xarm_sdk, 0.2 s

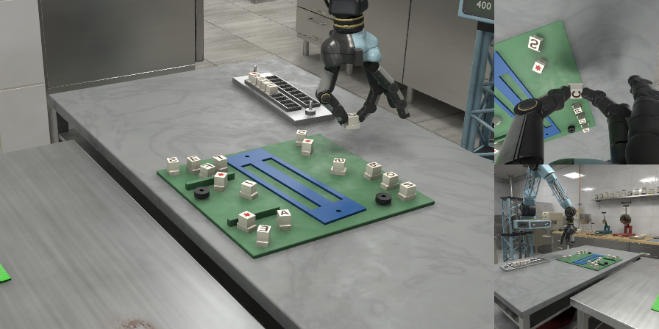R 587 -115 107, -9 8 -99, -78 61 12, 16, tips 0 -21 175, 30 99 174, 0 18 177, -30 98 175. Camera 1883 733 702, -68 -60 -42, -66 75 2
arm.set_servo_cartesian([586.6, -115.2, 107.3, 173.3, 0.4, -127.9])
arm.set_gripper_position(87)
arm.move_thumb(0.0, -21.4, 175.0)
arm.move_index(30.3, 99.3, 174.4)
arm.move_middle(0.0, 17.5, 177.0)
arm.move_ring(-30.3, 97.9, 174.8)

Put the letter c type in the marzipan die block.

arm.set_servo_cartesian([570.4, -150.6, 112.5, 172.8, 0.3, -145.9])
arm.set_gripper_position(4)
arm.move_thumb(0.0, -3.3, 168.0)
arm.move_index(30.3, 96.1, 175.1)
arm.move_middle(0.0, -11.0, 163.5)
arm.move_ring(-30.3, 94.7, 176.0)
